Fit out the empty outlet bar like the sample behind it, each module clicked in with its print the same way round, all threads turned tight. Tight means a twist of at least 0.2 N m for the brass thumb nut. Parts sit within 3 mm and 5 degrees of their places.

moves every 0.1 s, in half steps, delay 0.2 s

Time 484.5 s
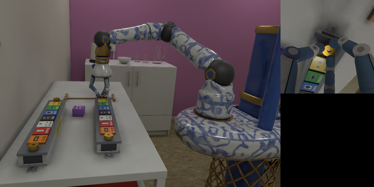C516 R459575490500600500600500504018t500486645i519502645m490514645e533499521

R502498501500532500500i463499479m522471479
R502498501500526500500t501519488i462500478m524475478
R504496501500518500500t501518489i461501478m527481478
R504496501500514500500
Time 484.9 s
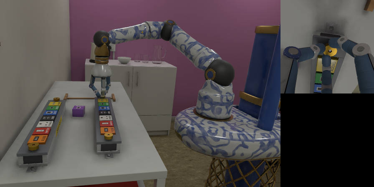C516 R458575490500600500598500481016t500487644i520501645m486506645e533497520

R504498501500512500500
R505498503500512500500t501518490i460502478m528481477
R505496503500514500500e502500501
R502498499500498500500t500519488i467491479m528489480
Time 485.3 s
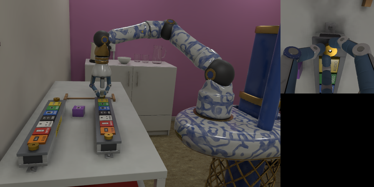C516 R458575490500600500596500472016t500488644i520500645m486506645e533496519

R505500488t500516490i474491482m520500489
Rt500512492i478493484
Rt500512493i481497489m520500490
Rt500513493i480497488m521499489
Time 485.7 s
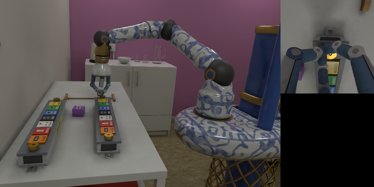C516 R458574492499600500596501471001t500494641i508496640m492493639e534496520

Rt500512493i481496488m520497489
R507502488t500504497i488501494m513502494
R509498487t500491503i502509503m498510503
R510496489t500484504i510515505m489515506
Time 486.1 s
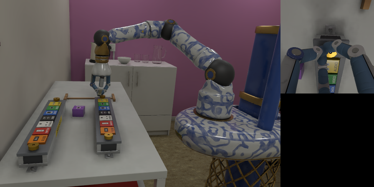C516 R458574491499600500596501471003t500494642i510495641m491494640e534496519

R510494489t500485505i510516506
R512492491499498496500t500490503i509519505m490514506
R509492494i504515503m492512505
R503492497i500506501m498505501
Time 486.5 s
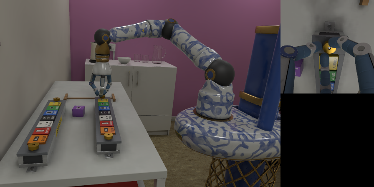C516 R459572489500600500596500472023t500479646i520504646m483505645e534495519

R503492497i498501500
hold
Ri498498500m501499500
hold
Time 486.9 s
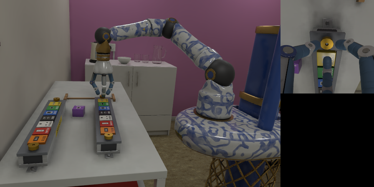C516 R460571489501600500596499472032t500477647i521513647m479512647e535494519

hold
R498506507
R495512514501494502500
R495508512500460500500
R499502504500424500500
R500506500500406500500
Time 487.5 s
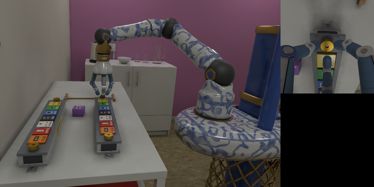C516 R460572490500600500597500474030t500477647i520512647m480511647e535495519

R500510500502408499500
R500508500500440500500
R500504500500476500500
hold
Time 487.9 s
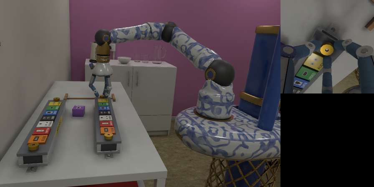C516 R459574491500600500594500533029t500477647i520511647m480511647e534499522

hold
R499500496500504500500t500503500i496498500m503499500
R498502494500506500500t500505500i495497500m505497500
R499502496500506500500t500505500i494497499
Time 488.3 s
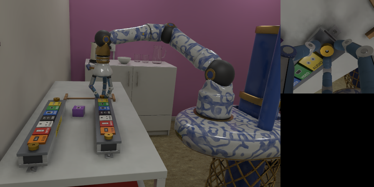C516 R459574491500600500590500543029t500477647i520511647m480511647e534500522

R499500498500508500500t500505500i498499499m505497500
R499500498500516500500t500505500m500500499
R499500498500526500500t500510495i484491492m514492492
R500500500500532500500t500519488i471484481m526484482e500498500
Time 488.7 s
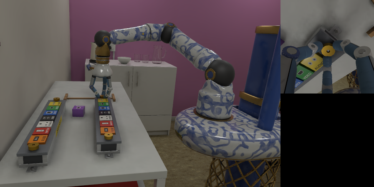C516 R459574490500600500592500539022t500482647i518510648m484510647e534500522

R500500500500534500500t500521487i468484478m528482480
R500498500500534500500t500520488i468487479m526482481
R498498501501534502500t500522487i465487476m527479478
R498498501501534502500t500524485i461488473m529476475
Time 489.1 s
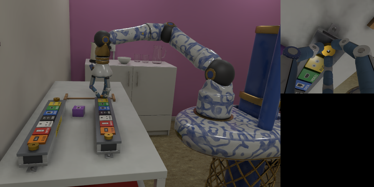C516 R459575490501600500598499519018t500485646i518506647m487511646e533499521

R500498500500534500500t500525484i459488471m530474473
R500498500500534500500i459491472m529472473
R501496502500532500500i458493472m527471473
R501496502500526500500i457496472m525468473
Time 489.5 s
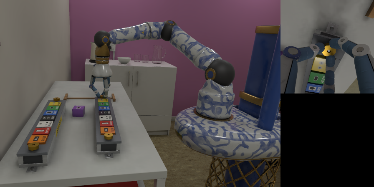C516 R459575490500600500600500494018t500486645i519501646m489514646e534497520

R501496502500518500500t501524484i457498472
R502496501500514500500t501523486i456500472m528471472
R506496500500512500500t500521486i463490473m532487475
R510498489500510500500t500519487i471491477m527497482
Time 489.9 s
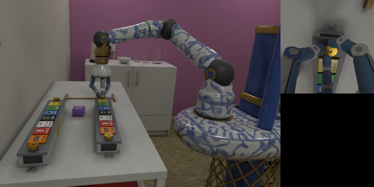C516 R458575490500600500597500476013t500489644i518499645m486502644e533496519

R509502487499512498500t500517489i472492479e501504502
R508502490498518499500
R508502490498526499500t500493504i498508502m500512505
R506502490499532498500t500495503i497509503m503510504
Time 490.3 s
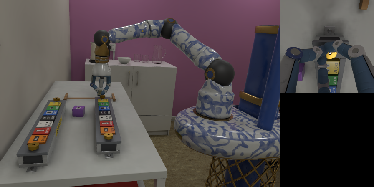C516 R458574492500600501594501467003t500493641i510496642m492492639e534495519

R506504492499532498500t500496502i495509501m506509502
R505506495500532500500t500494503i500513504m500512504
R507506494498532501500t500503499i487506497m512505497
R505506495498534499500t500512493i477500488m522499488
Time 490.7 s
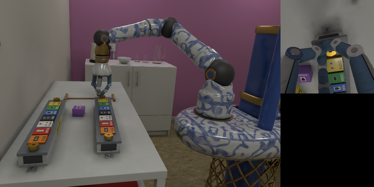C516 R458573491500600500585500448006t500492643i511493642m489495642e534494518

R505508497499534498500t500516491i473498484m526496484
R505508497499534498500t500513493i474499486m524496486
R507506496499532498500t500511494i476500488m522497488
R507506496498534499500t500492504i500514504m499510504
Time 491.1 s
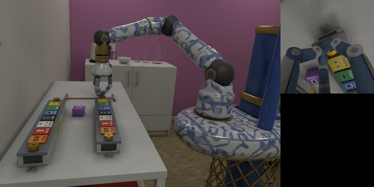C516 R458573491499600500570501429005t500493642i511493642m490496642e534491516

R507506496498532499500t500498501i492509500m507505499e500500500
R507508496499520498500t500504498i485506495m514501494
R507508494t500508497i483505494m517498492
Rt500506497i484505495m516498493
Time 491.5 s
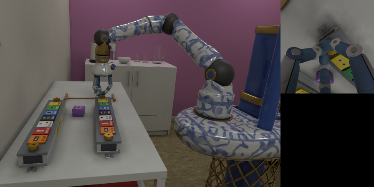C516 R458573491499600500551501414006t500491643i511492642m489499644e534490515

Rm515499493
Rt500504498i487504496m513499494
R507506494498500499500t500499500i491507499m508502497
R509502494498502499500t500491502i501512502m499508500
R509498494t500486503i509517504m492512502
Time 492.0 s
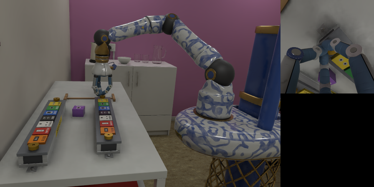C516 R458573491499600501548501412006t500492643i511491642m489499644e534490515

R509496494499502498500t500486504i511519505m491513503
R505494497i512520505m491510502
R502494499499502498500t500497501i510516504m496505501
R502494499i504508502m499501500
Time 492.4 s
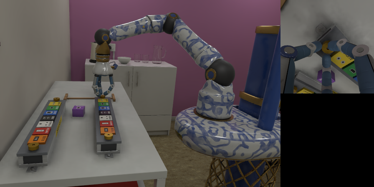C516 R459572490499600500547500411023t500479646i516504644m482510646e535489515

R502492499500502500500i499500501m501500500
R502494499i497496500
hold
hold
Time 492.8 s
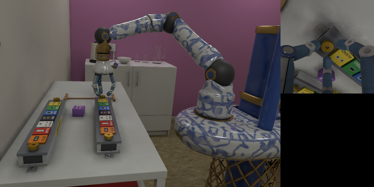C516 R459571490500600500545500411033t500477647i522514647m479512647e535488515

hold
R501508502500502500500
R501514502500504500500
R500516500500504500500
R500512500
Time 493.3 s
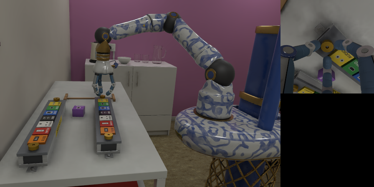C516 R460571491500600500545500411030t500477647i520512647m480512647e535488515

R500508500
R500504500
hold
hold
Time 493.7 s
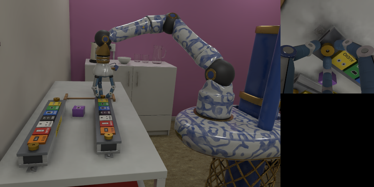C516 R459574491500600500543500410030t500477647i520512647m480512647e535489515

Rt500503500i497498500m502499500
R498500501t500506500i495497500m507496500
Ri495497500m509495500
Rt500506500i495497500m504497500
Rt500505498i492496497m506497497
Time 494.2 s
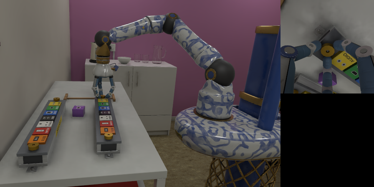C516 R459574491500600500543500410025t500480647i518510647m482511647e534489515

R500500500500502500500t500515492i479489488m518489488
R500500500500508500500t500524485i469482476m530483477
R500500500500516500500t500526483i466481473m533481474
R500498500500518500500t500525484
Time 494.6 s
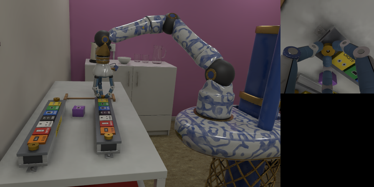C516 R459574491500600500543500410019t500483647i516509647m484509647e534489515

R500498500500518500500i467484475
R500498500500520500500t500524485i466485475m531480475
R500498500500520500500m530479475
R500498500500520500500
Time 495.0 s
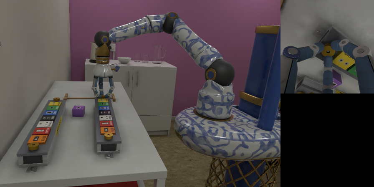C516 R459575491500600500532500405017t500485646i517507646m486510646e534488514

R500498500500520500500i464487475m529477475
R500498500500520500500
R500498500500518500500i463489474m528476475
R500498500500514500500
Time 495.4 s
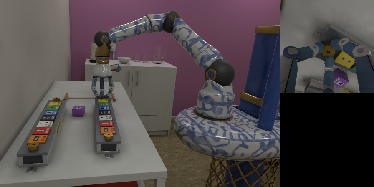C516 R459575491500600500518500402017t500485645i518505646m487512646e534487513

R499498498500510500500i462491474m527473475e501502502
R499498498500508500500
R500498500500506500500i461493474m526472475
R500498500500506500500
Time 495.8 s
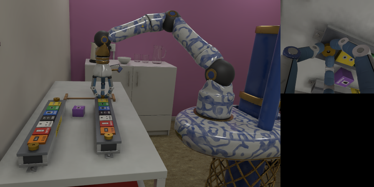C516 R459575491501600500508500400018t500485645i518504646m488513646e534487513

R500500500500498500500t501523486i460494474m525471475
hold
Rt501523486i460495474m525470475
hold
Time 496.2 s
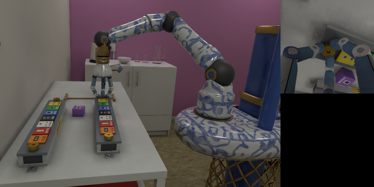C516 R459575491501600500506499400018t500486645i518504646m488513646e534487513

Rt501523486i460496474m525470474
R499498498500504500500
R498498499501508502500t501523486i459497474m524469474
R498498499501512502500
R498498499501512502500t501523486i459498474m524468474
R498498499500510500500t501523487i459499474
